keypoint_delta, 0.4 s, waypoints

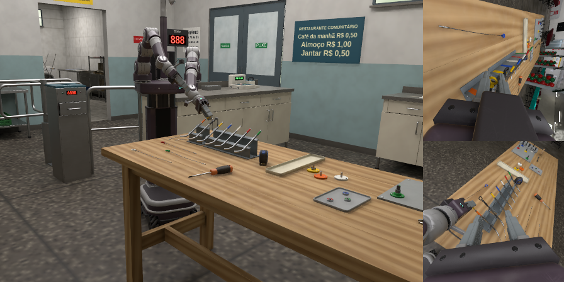R -139 179 2011, 68 62 -39, -16 -39 -91, 50. L -4 346 2036, 54 60 -59, 13 -75 -65, 19. Base. Camera 482, 0 24 97, 100 -2 0

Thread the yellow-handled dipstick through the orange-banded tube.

R500500500 L494505494498513513503485487 B500500500
